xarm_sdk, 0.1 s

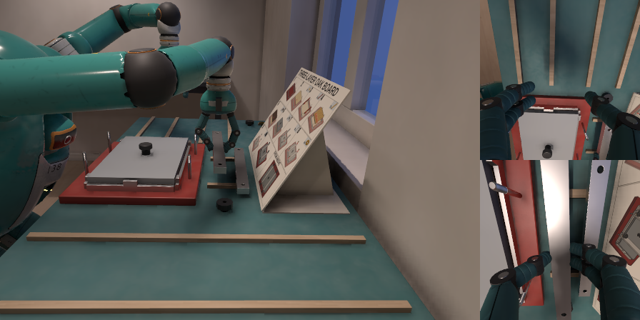R 542 -13 898, 1 -1 -100, 100 -3 1, 22, tips 0 -19 144, 12 19 146, -12 20 146. L 404 270 983, 1 0 -100, 100 -8 1, 72, tips 0 45 146, 12 -44 147, -12 -44 147. Base. Camera 492 -827 1178, 12 92 -36, 99 -12 4
right.set_servo_cartesian([541.5, -12.7, 898.0, 179.4, 0.5, 88.5])
right.set_gripper_position(147)
right.move_thumb(0.0, -19.4, 143.6)
right.move_index(11.5, 19.4, 146.0)
right.move_middle(-11.5, 19.5, 145.8)
left.set_servo_cartesian([403.6, 270.5, 983.1, 179.6, -0.1, 85.5])
left.set_gripper_position(483)
left.move_thumb(0.0, 44.9, 145.8)
left.move_index(11.5, -43.7, 146.7)
left.move_middle(-11.5, -43.7, 146.9)
base.move(0.0, 0.0, 0.0)

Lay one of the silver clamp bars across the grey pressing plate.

right.set_servo_cartesian([518.2, -0.6, 942.0, 179.6, 0.9, 100.0])
right.set_gripper_position(50)
right.move_thumb(0.0, 4.3, 132.7)
right.move_index(11.5, -1.3, 137.5)
right.move_middle(-11.5, -0.2, 138.3)
left.set_servo_cartesian([403.3, 270.7, 983.4, 179.6, 0.0, 85.5])
left.set_gripper_position(487)
left.move_thumb(0.0, 45.2, 145.8)
left.move_index(11.5, -44.1, 146.7)
left.move_middle(-11.5, -44.1, 146.9)
base.move(0.0, -0.1, 0.0)
